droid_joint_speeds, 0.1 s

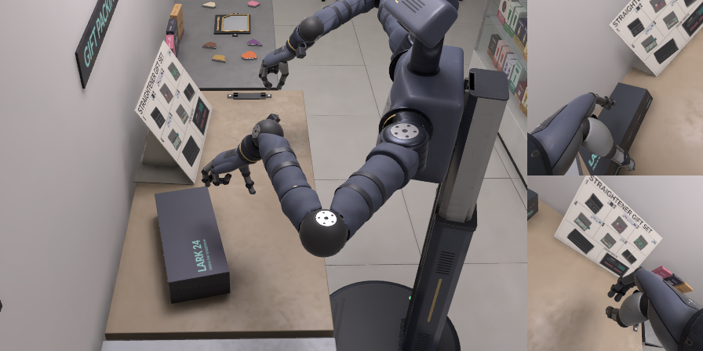R joints 113 69 -112 129 -116 65 -118, 480 -250 1082, 0 0 -100, 100 9 0, 15, tips 15 32 125, 24 62 126, 6 62 125, -10 41 66, -22 39 59. L joints 85 70 -81 129 61 -74 58, 481 248 1080, 0 0 -100, -100 9 0, 96, tips 15 12 123, 24 -106 124, 7 -106 126, -10 -41 66, -22 -39 60. Torso joints 755. Base. Camera 118 1389 2112, 18 -75 -64, -97 -24 1

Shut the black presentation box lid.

done
